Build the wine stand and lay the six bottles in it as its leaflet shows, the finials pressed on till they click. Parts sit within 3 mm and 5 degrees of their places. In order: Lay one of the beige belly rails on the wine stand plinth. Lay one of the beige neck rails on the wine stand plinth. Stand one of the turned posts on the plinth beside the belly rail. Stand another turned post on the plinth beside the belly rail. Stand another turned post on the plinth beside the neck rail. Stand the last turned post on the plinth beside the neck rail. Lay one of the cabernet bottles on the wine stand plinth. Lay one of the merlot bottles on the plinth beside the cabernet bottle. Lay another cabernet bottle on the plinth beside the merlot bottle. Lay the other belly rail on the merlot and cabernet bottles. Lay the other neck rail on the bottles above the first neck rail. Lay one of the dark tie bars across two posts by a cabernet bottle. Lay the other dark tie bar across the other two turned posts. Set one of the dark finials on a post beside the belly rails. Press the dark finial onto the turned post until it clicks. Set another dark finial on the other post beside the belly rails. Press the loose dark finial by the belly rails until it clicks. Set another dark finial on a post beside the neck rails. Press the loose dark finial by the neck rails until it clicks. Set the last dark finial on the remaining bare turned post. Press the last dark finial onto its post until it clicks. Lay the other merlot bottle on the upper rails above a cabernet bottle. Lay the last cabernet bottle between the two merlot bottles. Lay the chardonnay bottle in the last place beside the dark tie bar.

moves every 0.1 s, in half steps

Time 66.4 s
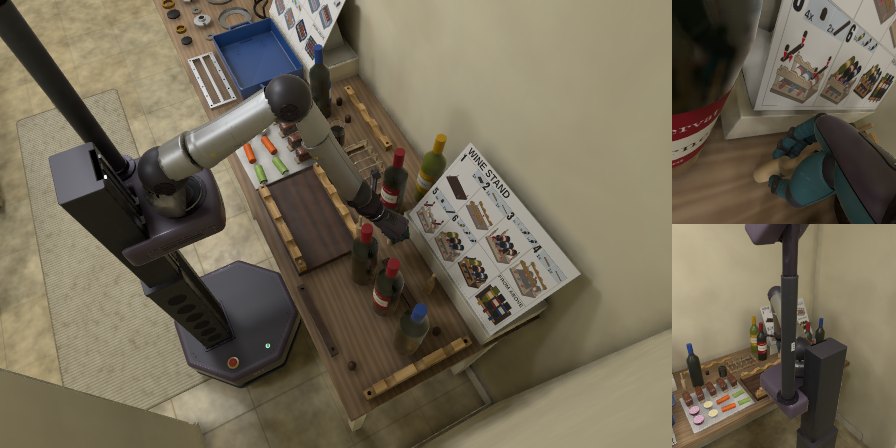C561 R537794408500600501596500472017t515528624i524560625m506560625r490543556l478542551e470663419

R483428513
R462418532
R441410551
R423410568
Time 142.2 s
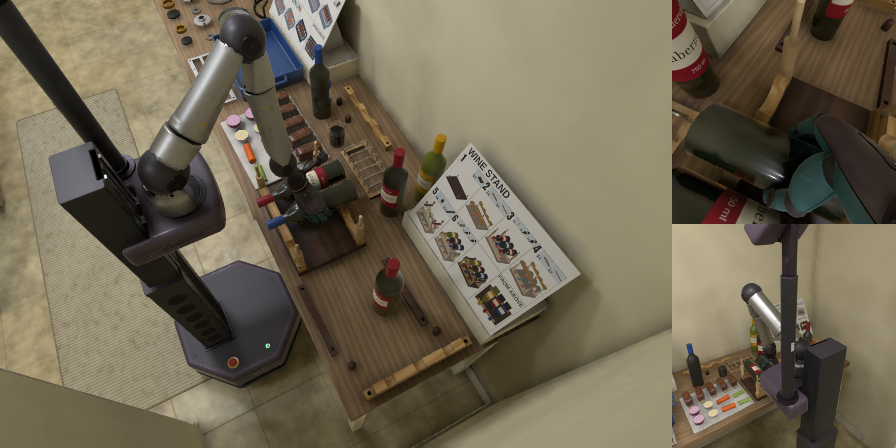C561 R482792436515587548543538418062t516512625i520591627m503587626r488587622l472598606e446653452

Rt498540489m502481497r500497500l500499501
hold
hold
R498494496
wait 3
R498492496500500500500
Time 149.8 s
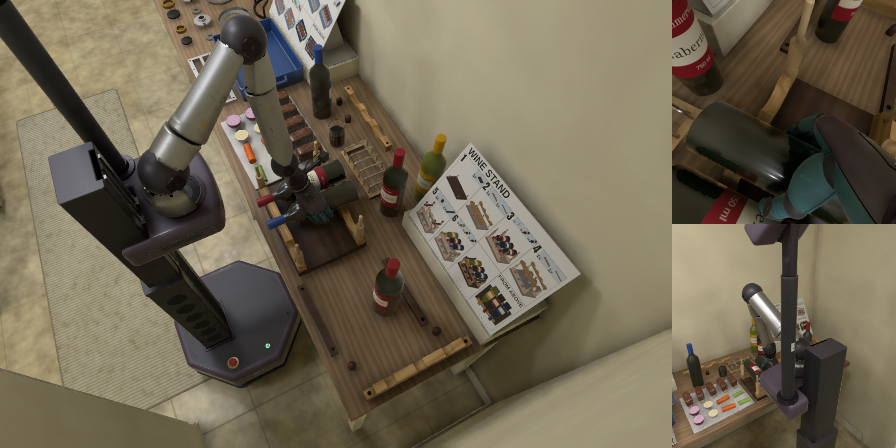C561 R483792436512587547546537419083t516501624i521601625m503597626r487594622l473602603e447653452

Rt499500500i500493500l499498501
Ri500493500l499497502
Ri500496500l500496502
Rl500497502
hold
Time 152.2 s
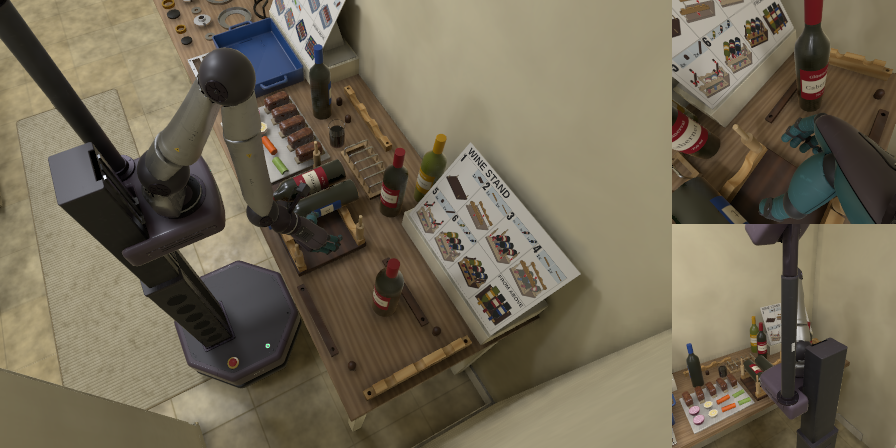C561 R488765395530573561569528433077t515501624i521592625m504593625r487593622l473593608e449636401

R509500348517486470500e540562353
R509504348516486472500
R508510350516486475500
R508514350516486477500
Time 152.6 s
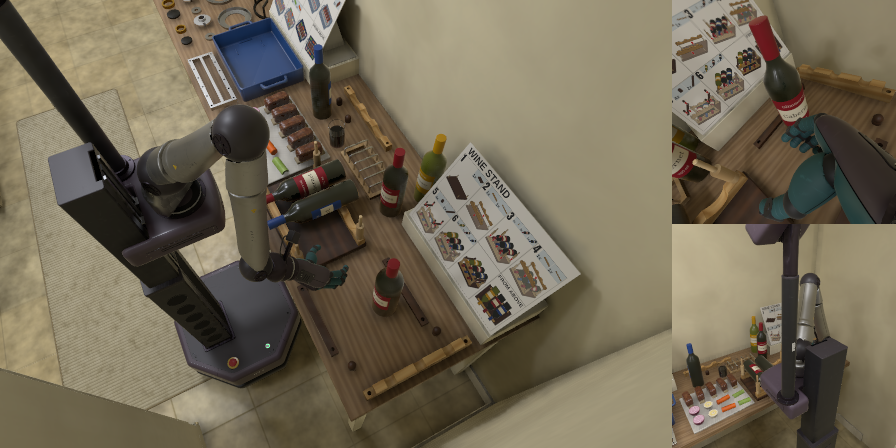C561 R491765371536562570578522441077t515501624i521592625m504593625r487593622l473593608e455646377

R507520351517486480500
R511526352519486481500
R522534358520482483500
R539540368524478480500
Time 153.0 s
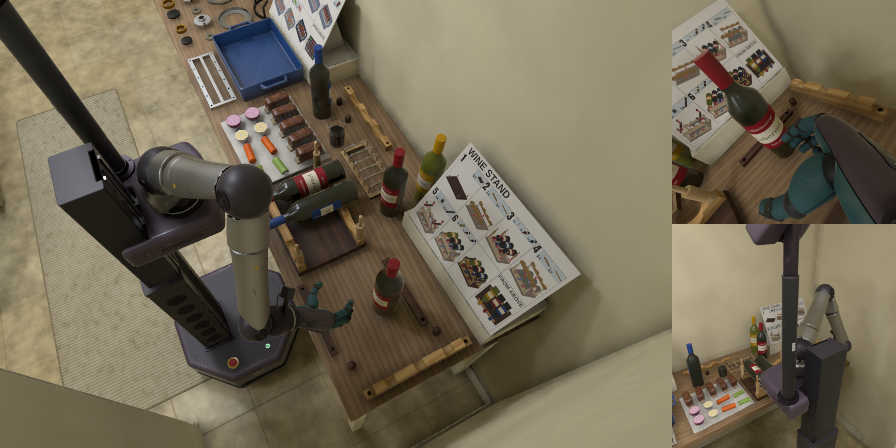C561 R493768346535550579585518451077t515501624i521592625m504593625r487593622l473593608e455662357

R563542390525474479500
R584542415528472476500
R603538447527472473500
R613536474527472470500
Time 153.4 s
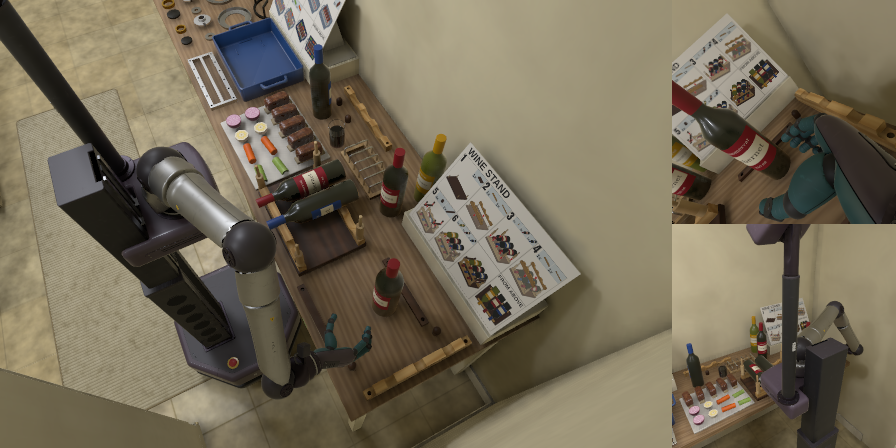C561 R506775331526532591594514468077t515501624i521592625m504593625r487593622l473593608e454687342

R617532509524472470500
R613530538521474471500
R588522556515482479500
R557514561509492487500
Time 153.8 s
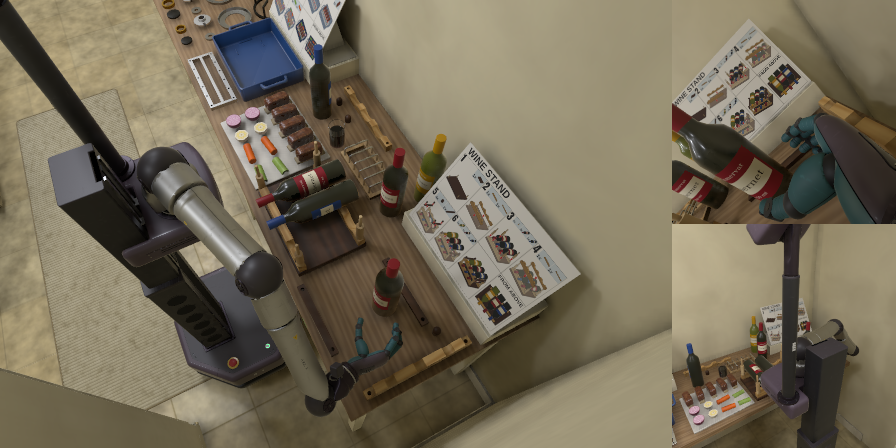C561 R523780334515517597599502484077t515501624i521592625m504593625r487593622l473593608e455712341

R530504547505498494500
hold
hold
hold
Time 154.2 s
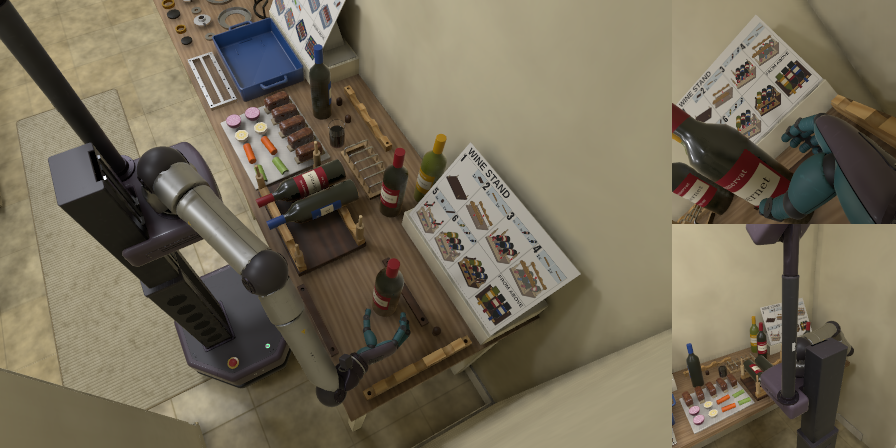C561 R527781340514514598599500486077t515501624i521592625m504593625r487593622l473593608e457714343

hold
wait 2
R498498503
R496498505
hold
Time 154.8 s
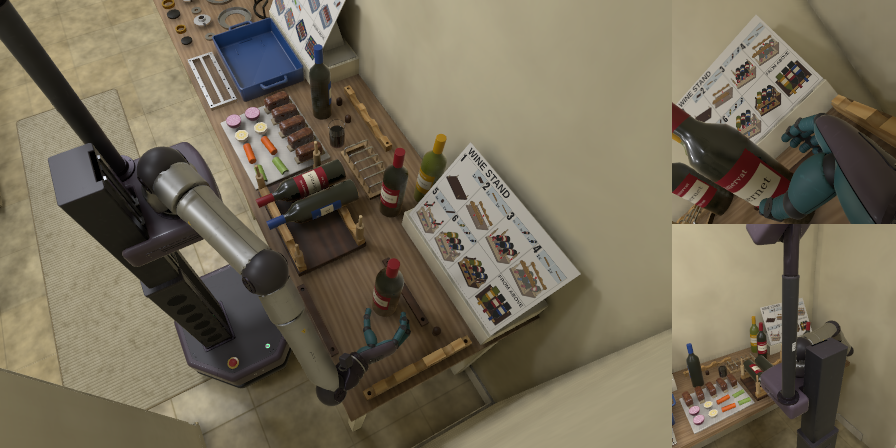C561 R527781340515515598599500485077t515501624i521592625m504593625r487593622l473593608e457713343

hold
hold
R500500517t500496500i500505500m500505500r500505500l499505498
R500500534t500491500i500507501m500510501r500510500l500508497
R503502554i500505501l499508496
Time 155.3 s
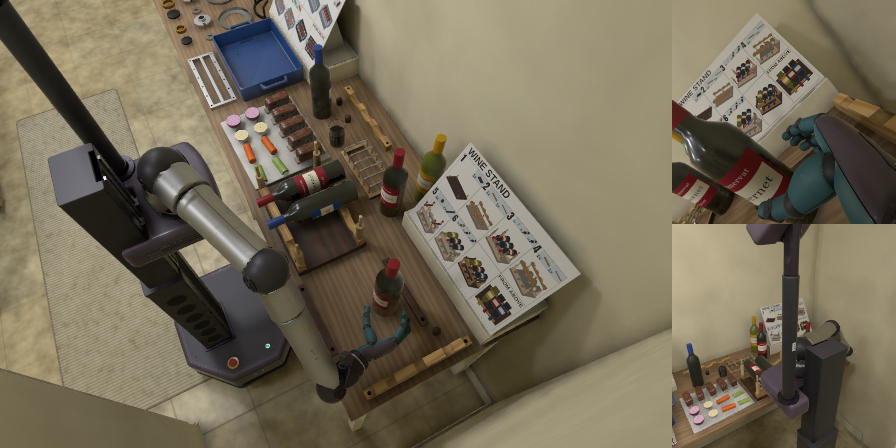C561 R527781342515514598599500485087t515496625i521598626m504598625r487598622l472597606e458712344

R504502565i500504500
R506502566t500499500
R506502559
R505502548
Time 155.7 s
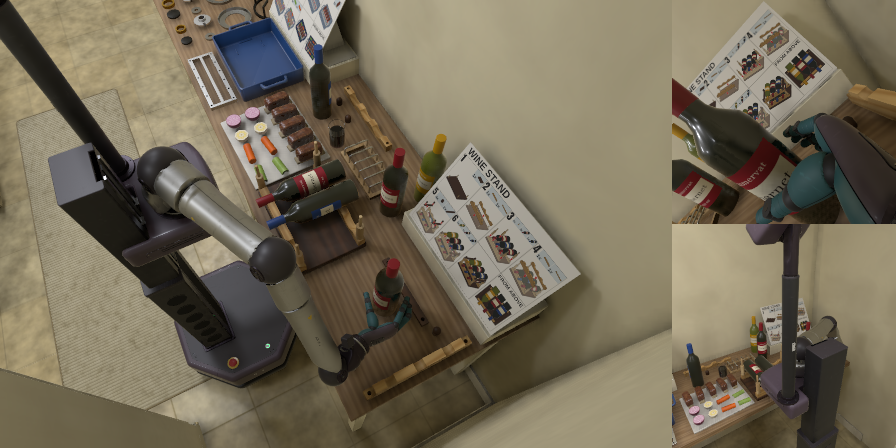C561 R528782353515514598599500485096t515492624i521602626m504602626r487602622l472600605e462707348

R502502538l500502499
R501500526
R499498514
hold
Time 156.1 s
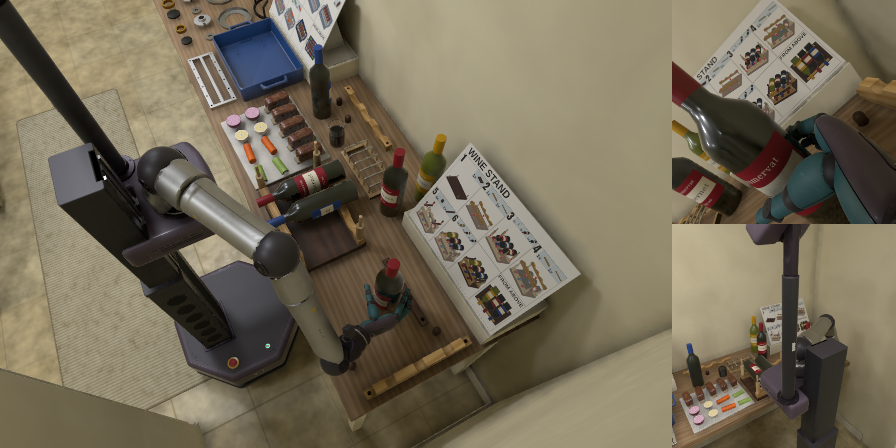C561 R529782358515515598599500485095t515492624i521602625m504602626r487602622l472601604e463706350

hold
hold
Rt500505500i500497500m500496500r500496500l500496502
hold
Rt500504500i500496500m500496500r500496500
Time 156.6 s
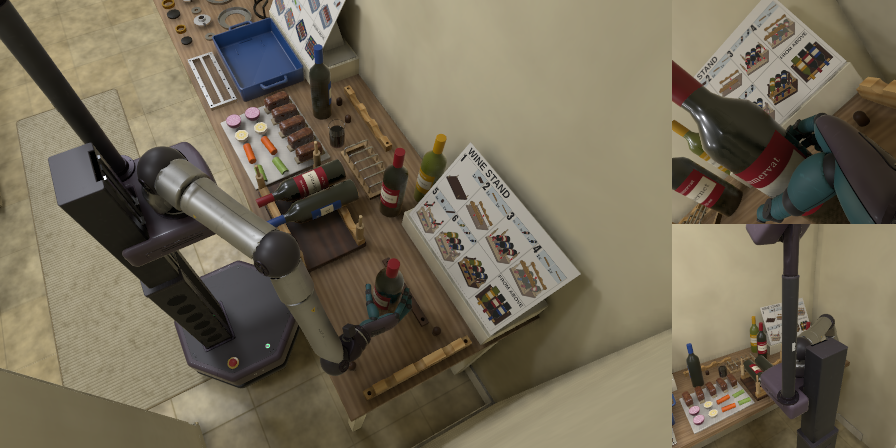C561 R529782358515515598599500485088t515496625i521599626m504599626r487599622l472598605e464705350

Rt500504500i500497500m500496500r500496500l500498501
Rt500505500i500496500m500496500r500496500l500498501
Ri500497500m500496500r500496500l500497501
Rt500504500i500497500m500496500r500495500l500496502
Rt500505500i500497500m500496500r500495500l500498501
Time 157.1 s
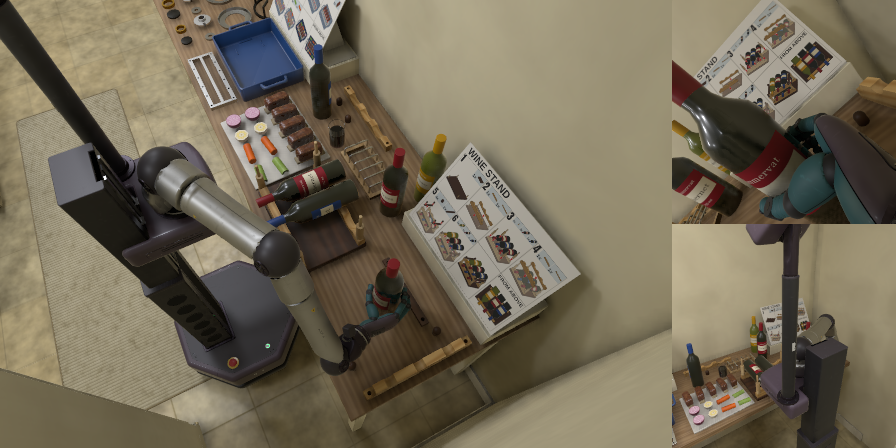C561 R529782358515515598599500485075t515503624i521593626m504593626r487592622l472594608e464705350

Ri500497500m500495500r500495500l500490502
Rt500504500i500497500m500495500r500495500l500494502
Rt500504500i500497500m500495500r500500499l500494501
Rt500499500i500497500m500500499r500501500l500500499
Rt500499500i500497500l500501500
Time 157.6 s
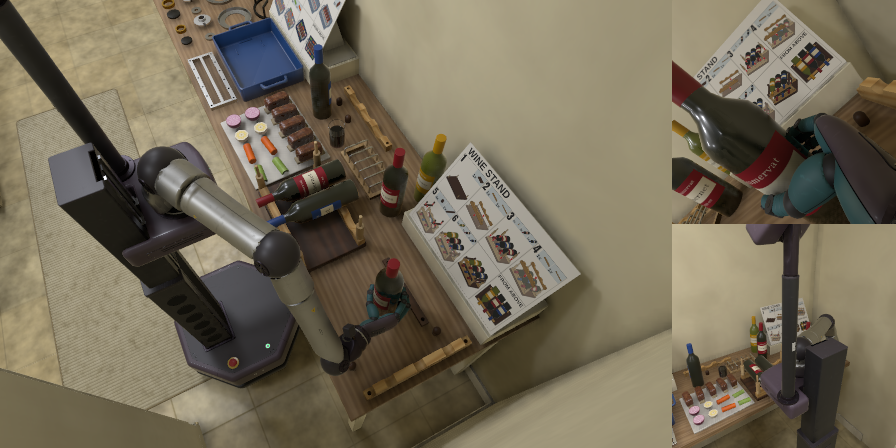C561 R529782358515515598599500485068t515506624i521589626m504589626r487590621l473586609e464706350

R496498502499500502500t500507500i500498500m500498500r500498500l500499500
Rt501524498i500490500m500493500r500497500
Rt502539493i500481499m500488499r500495500
Rt503543490i499477498m500487498r500493500l500497501
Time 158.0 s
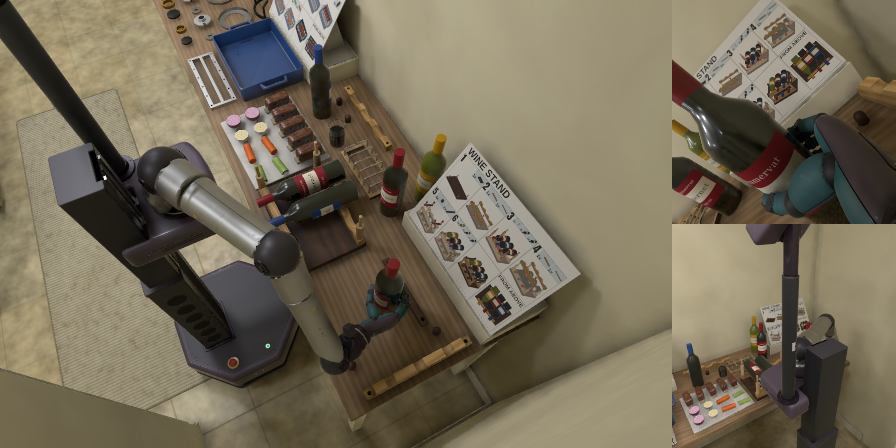C561 R529782358515515598599500485064t515509624i521588626m504589625r487589621l473587609e464705350

Rt503543489i499476497m500485498l500495501
Rl500496501
R498498499500500500500m500485498
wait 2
R497482500
R497462500500500500500
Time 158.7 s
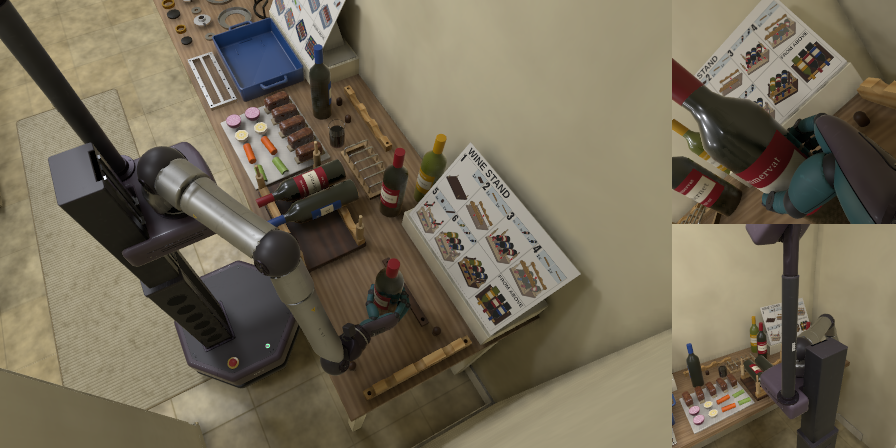C561 R529782358515515598599500485064t515509625i520587625m504588625r487589621l472586609e464705350

R497432510496494495500
R499402522491488486500
R500384537483480480500
R499382546477474474500t507544489
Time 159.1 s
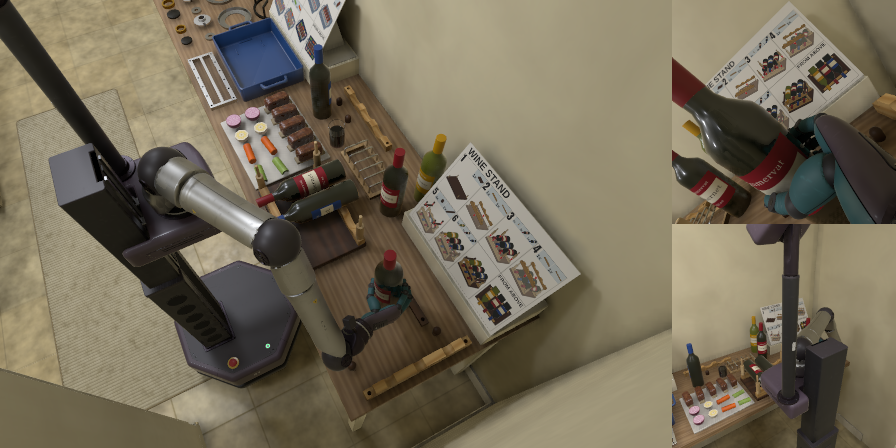C561 R529770360511519598599494490064t512509624i520587625m503588625r486589622l471586609e465694353

R495388551475470470500e504414532
R490398555476470468500e501422533
R483406554478470466500e498426533
R477410555479470465500e497430535
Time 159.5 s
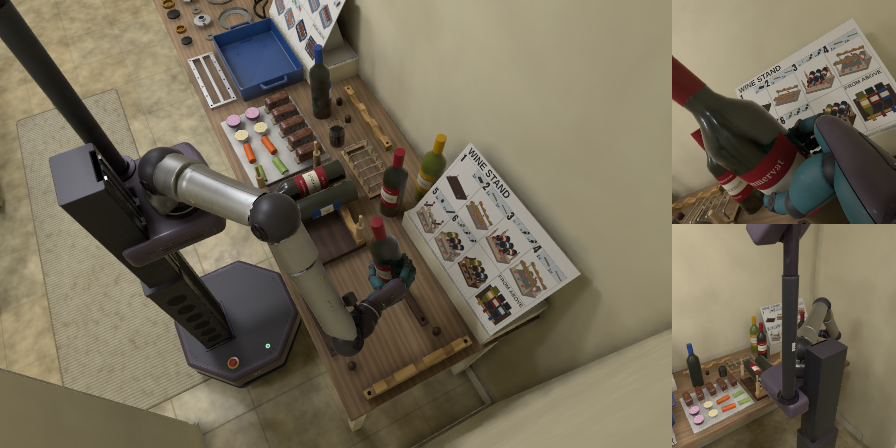C561 R528754369499532595597477509064t513509624i520587625m503588625r486588622l471586609e465679359

R471416553479470465500e494432535
R468420554480470463500e491434536
R464426553480472463500e488436536
R462428552481472461500e487438535
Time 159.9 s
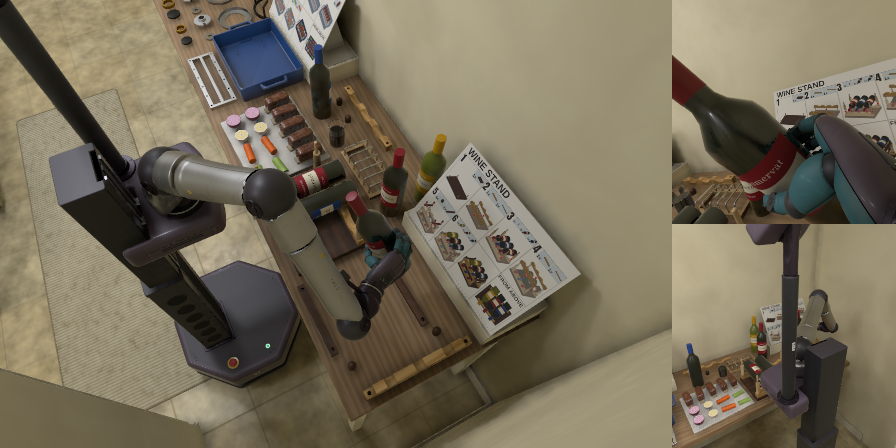C561 R523742378491544589587460528064t514508624i520587625m503587625r486588622l472586609e464668365

R460432552483472463500e484440535
R458432551483470463500e481440536
R457436553483470463500
R458440551483470463500
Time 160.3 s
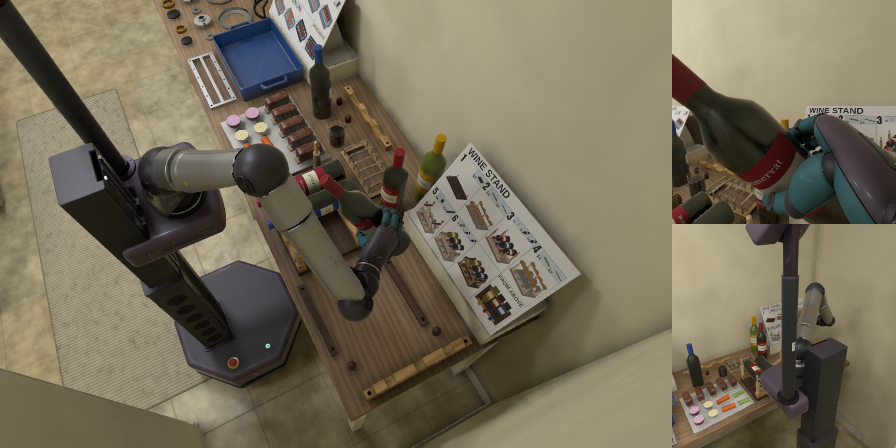C561 R517732386488555583571446546064t514508624i520586625m503587625r487588622l472585610e461658371

R456446550484470464500
R457452548485470462500
R459458547487468463500
R459462547487468463500e475460521
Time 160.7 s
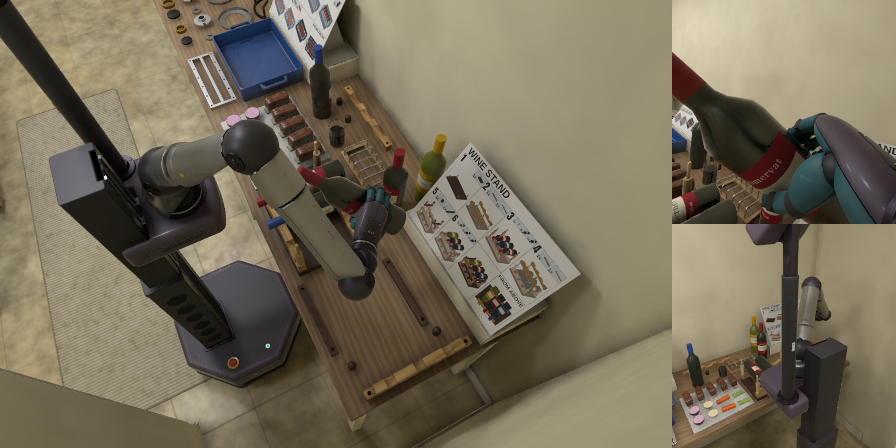C561 R510726394487565575549438562064t515508625i520586625m503587625r487587622l472585610e457650377

R460468545487468463500e471464509
R460474545489466465500e471466509
R462480542489466465500
R463486540490464466500
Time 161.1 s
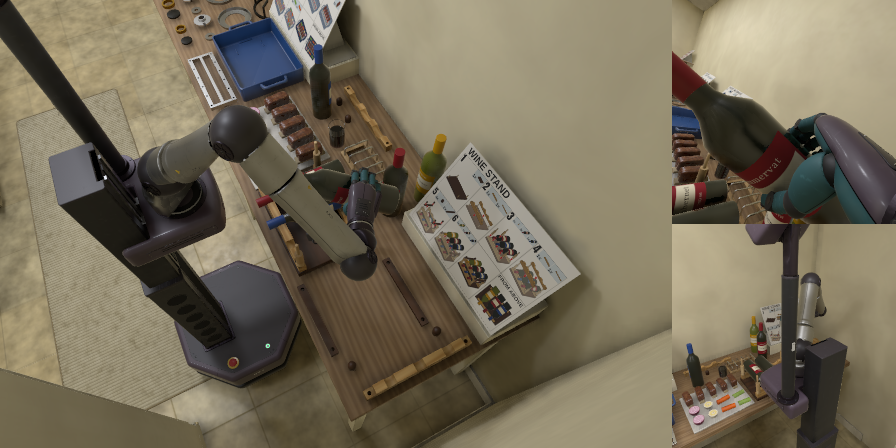C561 R504722402488572568523435573064t516508625i520586625m504587625r487587622l472584610e453644379

R465494538490464466500
R466506537492464467500
R466524537492464467500
R466546537492464467500t501545488r501494500l501500500
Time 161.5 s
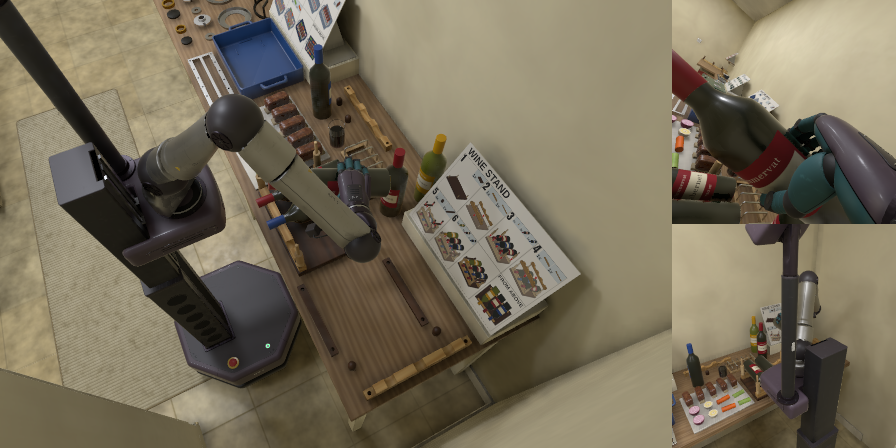C561 R499724408489578562495437578064t517508625i520586625m504587625r487587622l472584610e452642383

R468578534492466470500
R472606529493470472500
R476624522494476478500
R481632516495482484500t499545488
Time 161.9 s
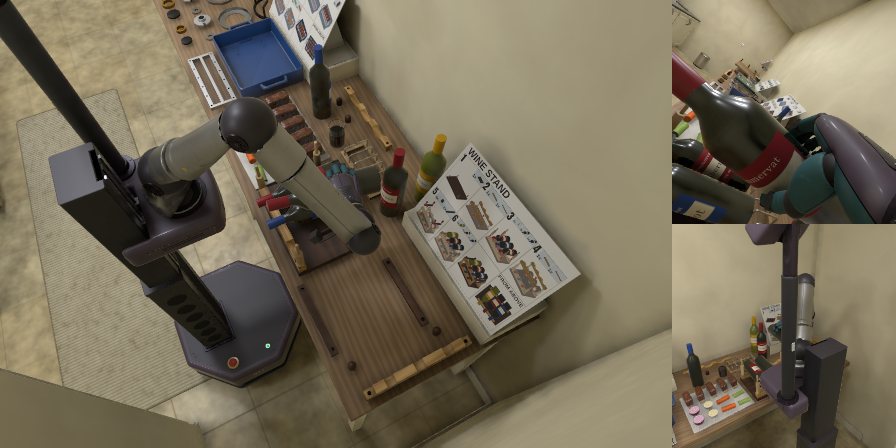C561 R494741413491582557471443577064t517508625i520586625m504587625r487586622l473585610e458647385

R485636511497486488500e558580488
R488636506e559590484
R490634503499494494500
R494624501e553596499
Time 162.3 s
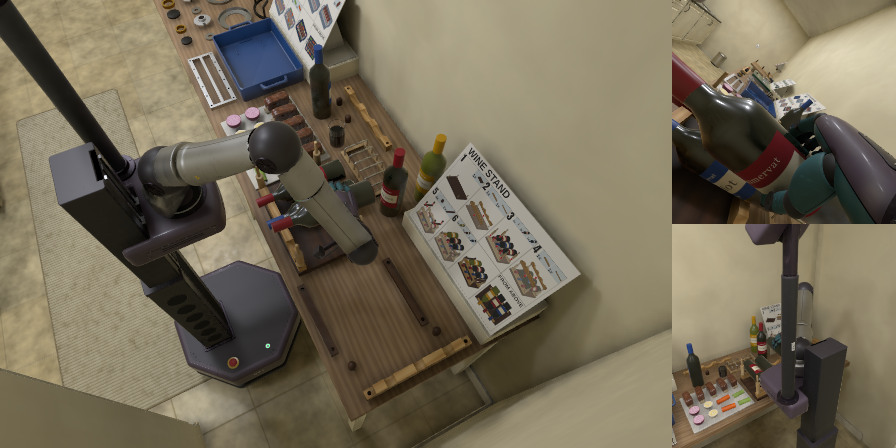C561 R493765415492583556464446576064t517508625i520586625m504587625r487586622l473585610e468661383

R494604501e542584503
R494576501e529566504
R496542499498500499500e516538499
Rt498545488i501478498l499500500e506516499
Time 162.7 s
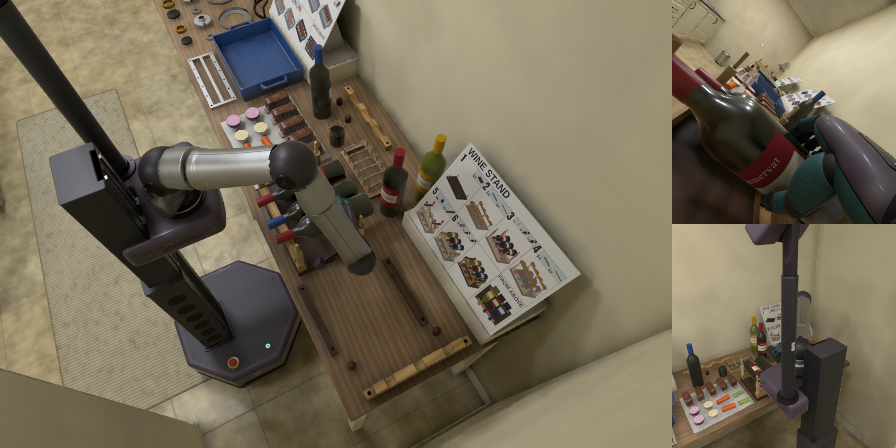C561 R492780415492583555463446575064t517508625i520586625m504587625r487586622l473585610e474674383

hold
R498494499
hold
hold
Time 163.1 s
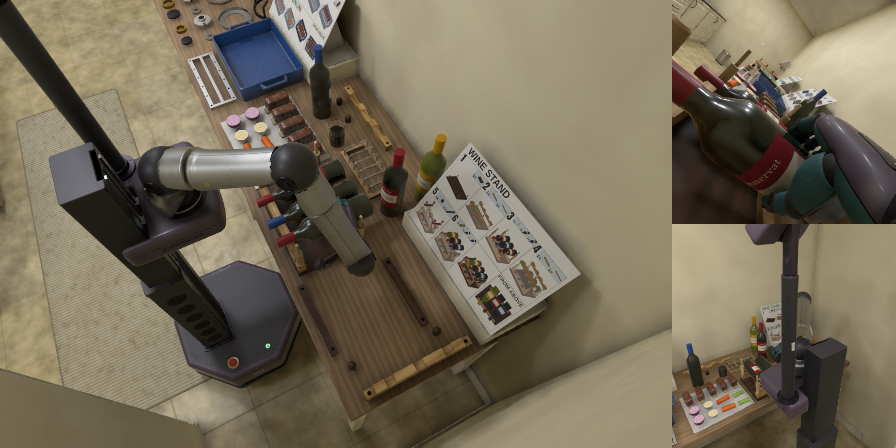C561 R492781415492583555463446576064t515507624i522586626m504587625r488587622l472586609e474674383

R496506502498500499500
R495518504i499479498r500495499l500499500
R495532504497498500500
R496536502
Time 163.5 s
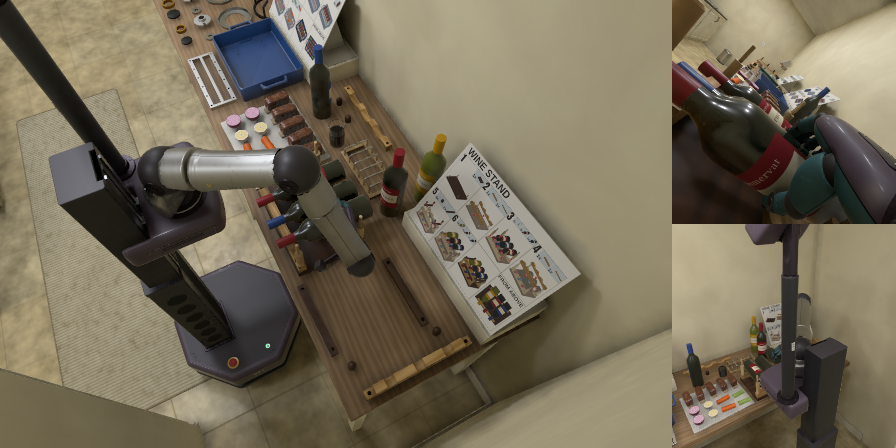C561 R492786415492584554462447576064t514507624i521586626m504587625r487587621l472586609e475677384

R497534500
R497530500
R497522500
R498516499
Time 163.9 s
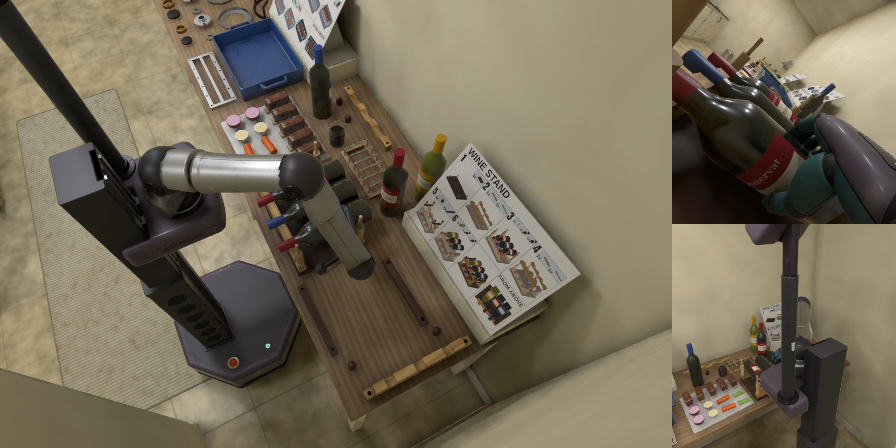C561 R492792416492584554462447576064t514507624i521586626m504587625r487587621l472586609e477683384

R498506499
hold
Rt502545489l500498500
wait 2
R498492499
hold
Rl500497501
hold
R497500500t500529496i500487499m501492498r500497500l500498500
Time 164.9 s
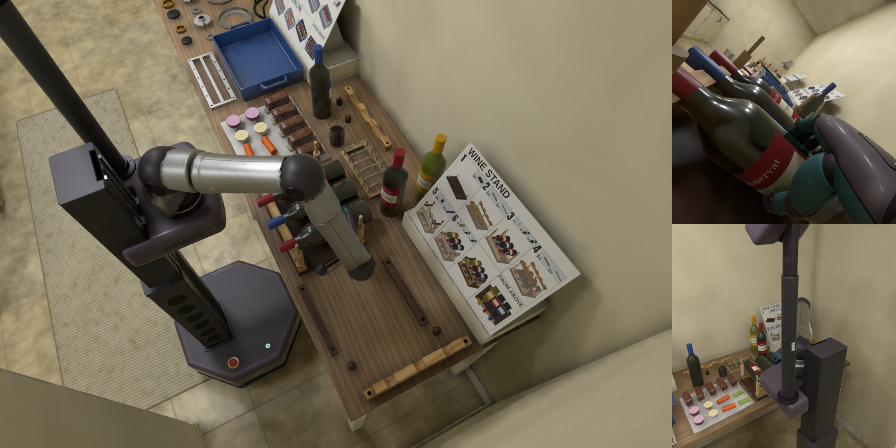C561 R492792415492584554462447576064t515507624i521586626m504587625r487587621l472585609e477684384

Rt500505500i500498500m500499500r500499500l500500499
Rt500498500i500502500m500502500r500502500l500502500
Rt500497500i500504500m500504500r500504500
Rt500491499i500508500m500508500r500508500l500508499
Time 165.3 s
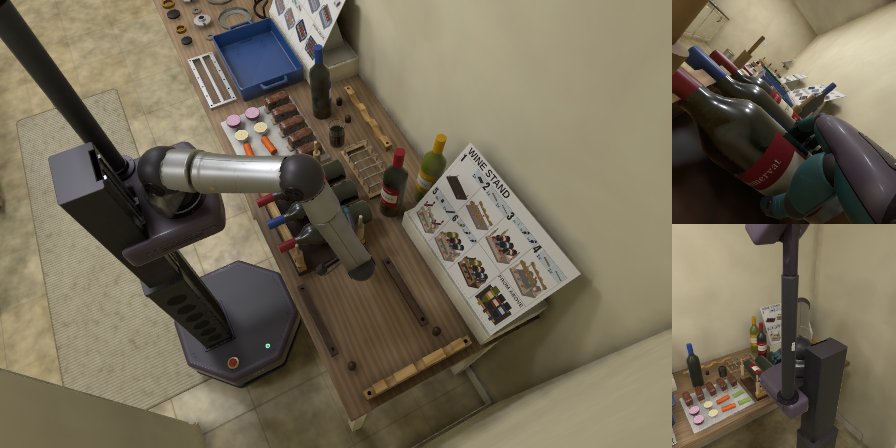C561 R492792416492584554462447576071t515503624i521590626m504590625r487590621l472587609e477684384

Ri500507500r500505500l500508498
R497498500t500497500i500501500m500501500r500501500
Rt500502501l500501500
Rt500503501
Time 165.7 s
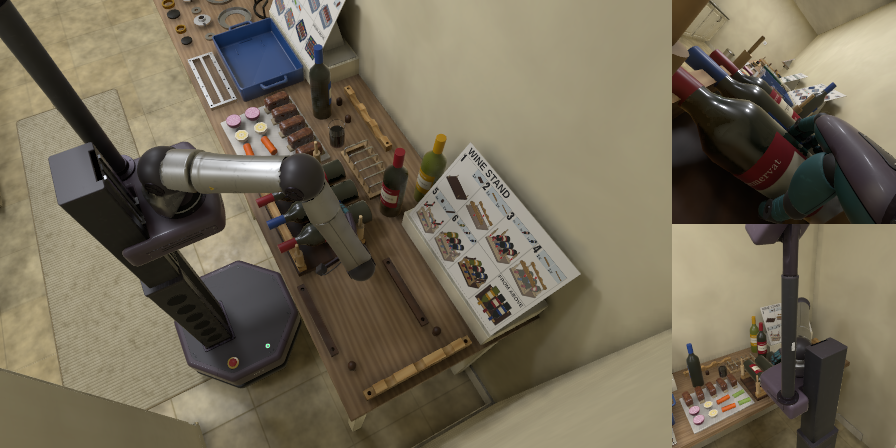C561 R492792416492584554462447576079t515499624i521593626m504593625r487593621l472594607e477684384

Rt500503500m500499500
hold
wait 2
R497484500
R496464502
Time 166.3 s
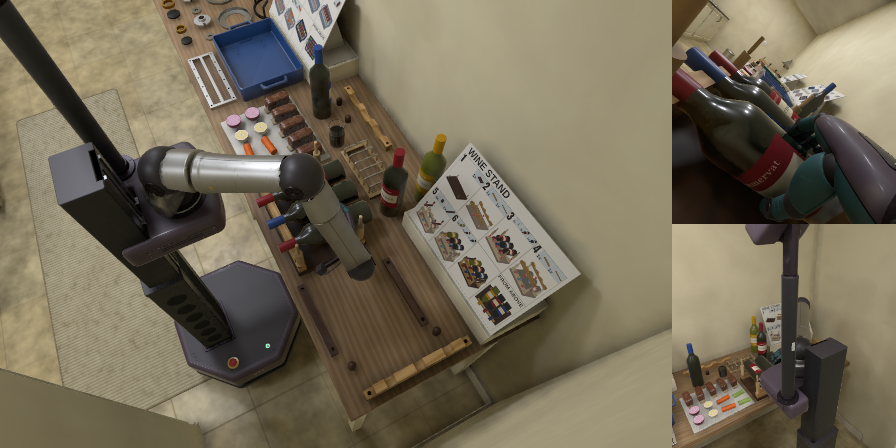C561 R492791416492584554462447576076t515501624i521592626m504593625r487593621l472594607e477683384

R496436502
R496416502
R496416502t500505501
R495430504t500507501
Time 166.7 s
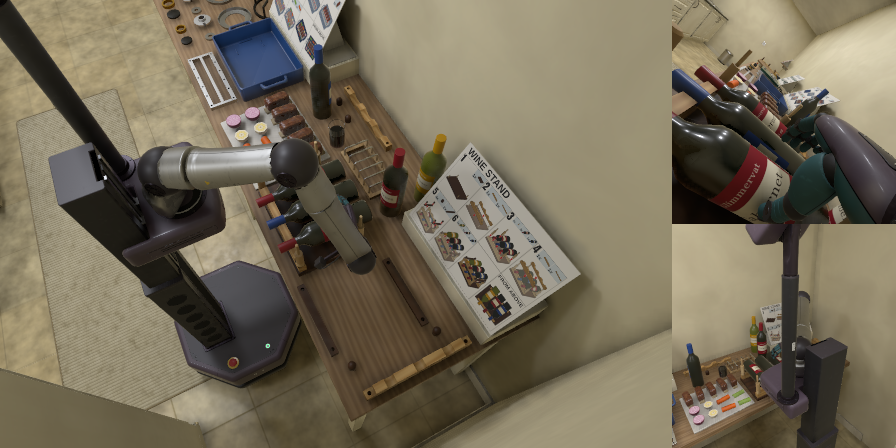C561 R492779415492584554462448576080t515498624i521592626m504593625r487593621l472594607e474673385

R495454504t500508501
Rt500503500
Rt500499500
hold
hold
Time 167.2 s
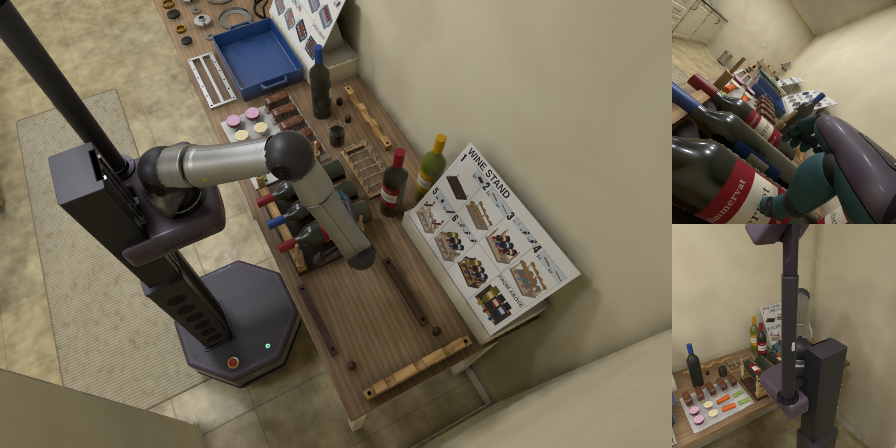C561 R492775416492584554462447576076t515501625i521592626m504593625r487593621l472594607e472669386

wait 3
R498500499
hold
hold
Ri500501500
Rt500497500i501504500m500502500r500492500l500498501
Rt500492500i502509500m501507500r501468491l502481503
Rt500489499i502511499m502511500r502451467l506454492
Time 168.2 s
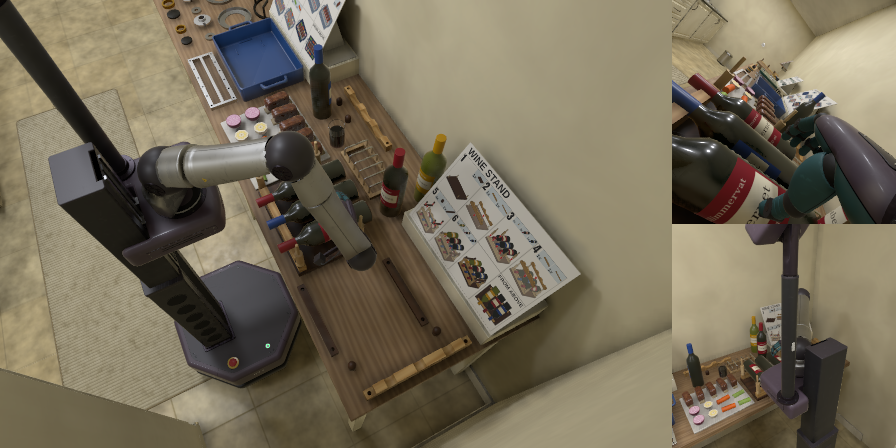C561 R492775416492584554462447576084t515497625i522598626m504596626r488579620l473588609e473669386

Rt500490499i502508499m502511500r502461451l507448466
Rr502482461l504470452
Rr501497483l500493465
Rl499503485
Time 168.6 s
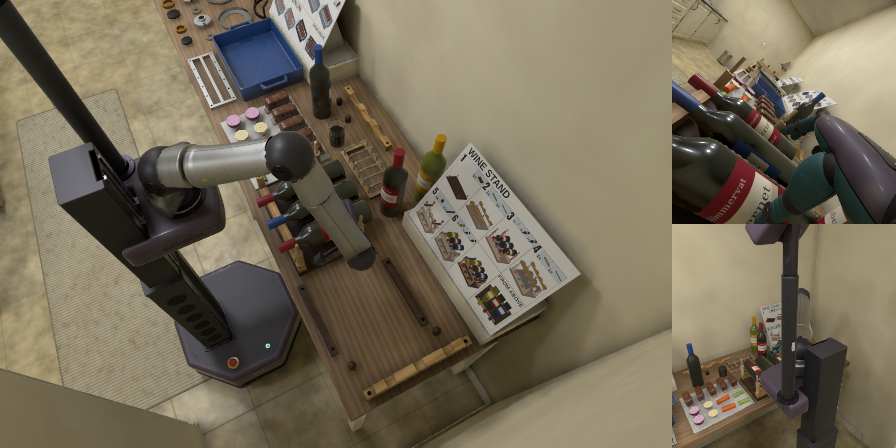C561 R492775416492584554462447576096t515488623i524605625m506606626r490540571l479538564e473669386

Rr500500498l500501496
R499488504498502499500t500516502i500488501m500488500r500501496
R503470510497504500500l501500499
R512452534493510502500t500513501i500489500m500489500
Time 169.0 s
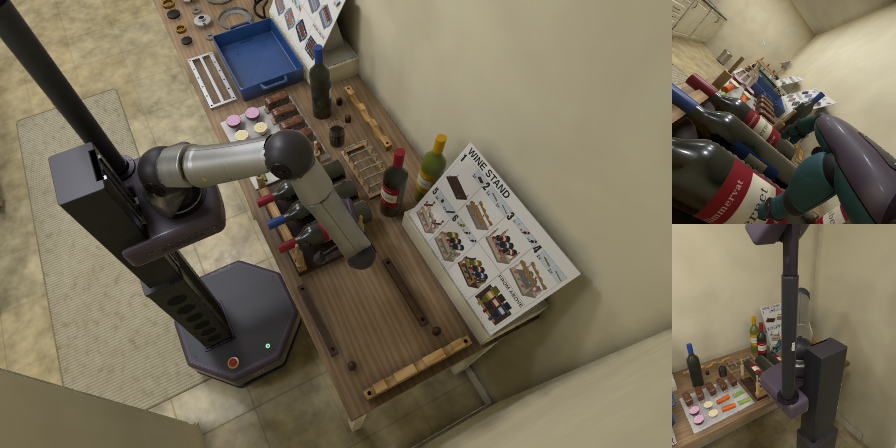C561 R492774416492584553463448577080t515501625i524594626m506597626r490540567l479539560e472667387

R524440565488520506500t500508499i500491499m500489499r500500499
R539440595483530510500t500508499i500490499m500488499e470432555
R547450616480536510500t500511500i500489500m500488500e468434564
R550464625479542512500t500512500i500488500m500488500
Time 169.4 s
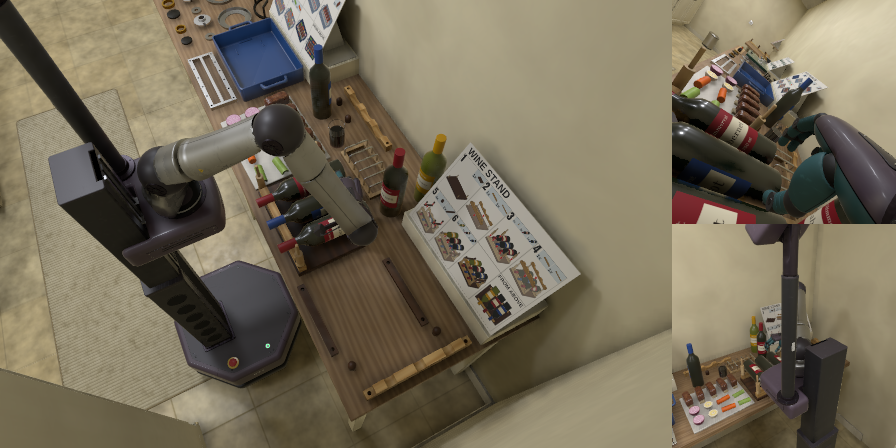C561 R498765429495588547476454585055t515512624i524582625m506582625r490540566l479539560e467657395

R549476630480544510500t500503500i500498500m500499500
R545486632480546507500t501516497i499492499m500493498r500500497l500500498
R541494631482546504500t500502500i500497500m500496500r500500499l499500500
R539502630482546501500l500500501
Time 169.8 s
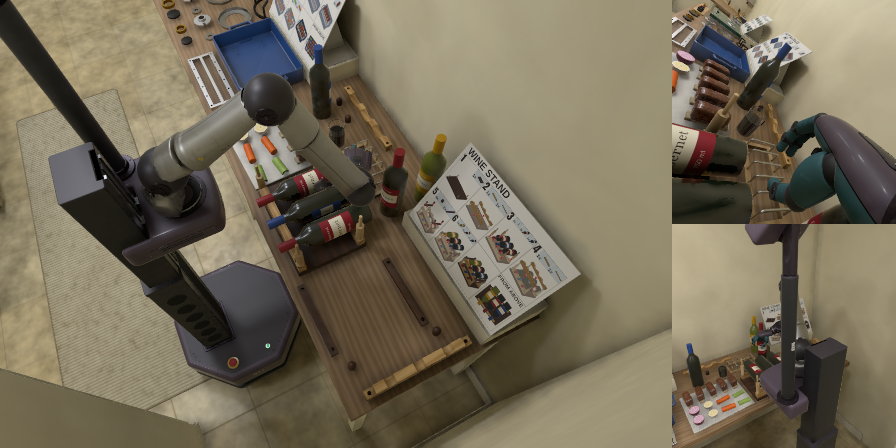C561 R507763450501593536501464593033t515525623i523573625m506574624r490540565l478539559e463650407

R537508629482546501500t500508499i500495500m500496500l501500500
R537512629482548501500t500499500i500501500m500500501r500500501l501500500
R536514630483548500500i500502500
R535518629483548500500t500494501
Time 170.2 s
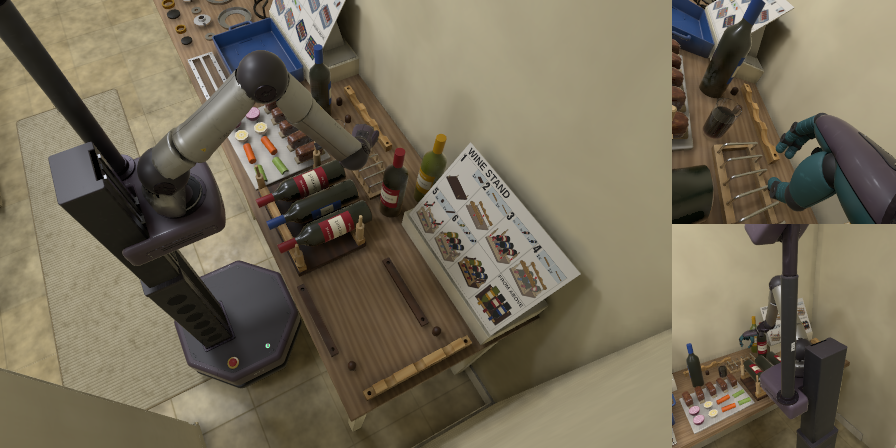C561 R514765471508596525526473593035t515523624i523573625m506573625r490540566l479539559e460648419

R534522626483548500500
R533526625483548503500
R531530624485548504500
R528534622486548505500
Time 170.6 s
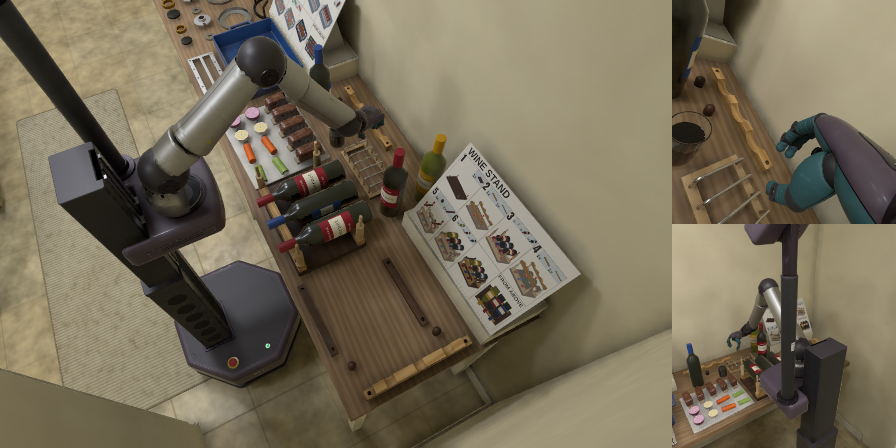C561 R520769492511598513551483584038t515521625i523574625m506573626r490540566l479539559e458651433

R526538618488548506500
R524544614489548509500
R522550610492548511500
R521556604493548512500
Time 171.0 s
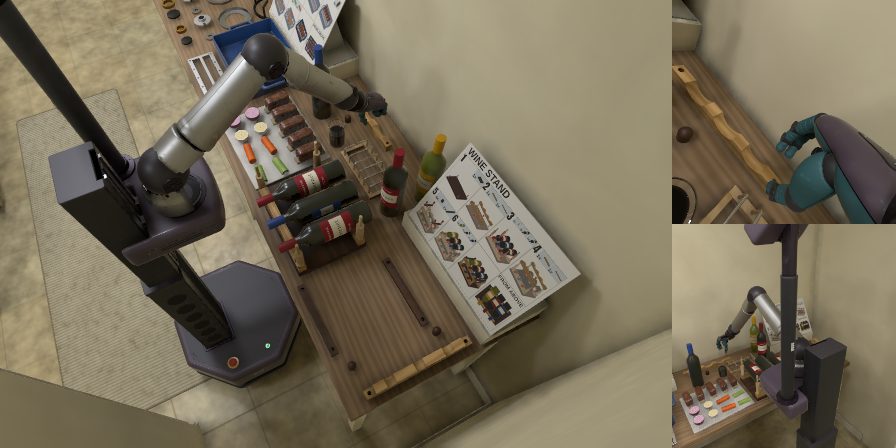C561 R524776511508600504573491568038t515521625i523574625m506573626r490540566l479539559e457662447

R520560601496546512500
R518562587496542512500
R512558568497532508500
R507544542498522506500
